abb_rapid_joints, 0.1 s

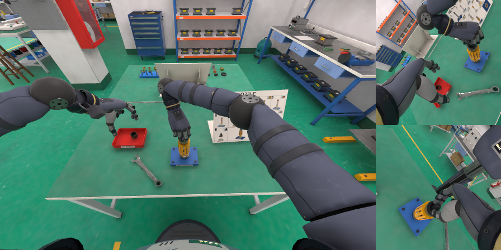R joints 85 -8 -97 47 108 -115 -149, 497 19 201, -1 -1 -100, -89 -46 1, 16, tips 15 30 125, 24 60 126, 6 61 126, -10 40 66, -21 39 60. L joints 87 74 -80 127 79 -63 26, 465 239 309, 0 0 -100, -87 49 0, 80, tips 15 1 125, 24 -94 126, 6 -94 125, -10 -41 67, -21 -39 60. Torso joints 769. Base. Head 0 48. Camera 129 0 679, 67 0 -74, 0 -100 0
T_ROB_R: MoveAbsJ [84.9,-8.0,-96.7,47.0,108.5,-115.1,-149.2], vmax, fine, tool0;
T_ROB_R: g_MoveTo 15.8;
T_ROB_R: Set_thumb [15.2,30.0,124.7];
T_ROB_R: Set_index [24.2,60.4,125.9];
T_ROB_R: Set_middle [6.4,61.4,125.8];
T_ROB_R: Set_ring [-9.8,39.8,66.1];
T_ROB_R: Set_little [-21.1,39.0,59.8];
T_ROB_L: MoveAbsJ [87.2,73.9,-79.7,126.6,78.5,-62.9,26.1], vmax, fine, tool0;
T_ROB_L: g_MoveTo 80.5;
T_ROB_L: Set_thumb [15.3,1.2,124.5];
T_ROB_L: Set_index [24.2,-94.2,125.8];
T_ROB_L: Set_middle [6.4,-94.4,125.2];
T_ROB_L: Set_ring [-9.7,-40.5,66.5];
T_ROB_L: Set_little [-21.0,-38.7,59.9];
Set_torso [769.0];
Set_base [0.0,0.0,0.0];
Set_head [0.0,48.0];

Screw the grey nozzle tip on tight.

T_ROB_R: MoveAbsJ [84.9,-8.1,-96.8,46.8,108.4,-115.1,-149.4], vmax, fine, tool0;
T_ROB_R: g_MoveTo 0.4;
T_ROB_R: Set_thumb [15.2,31.5,124.5];
T_ROB_R: Set_index [23.2,55.6,125.8];
T_ROB_R: Set_middle [6.4,59.6,125.0];
T_ROB_R: Set_ring [-9.9,40.3,66.2];
T_ROB_R: Set_little [-21.3,39.4,59.4];
T_ROB_L: MoveAbsJ [87.2,73.9,-79.7,126.5,78.5,-62.8,26.0], vmax, fine, tool0;
T_ROB_L: Set_thumb [15.4,1.1,124.6];
T_ROB_L: Set_index [24.2,-94.4,125.8];
T_ROB_L: Set_middle [6.3,-94.5,125.2];
T_ROB_L: Set_ring [-9.7,-40.6,66.6];
T_ROB_L: Set_little [-21.2,-39.1,59.5];
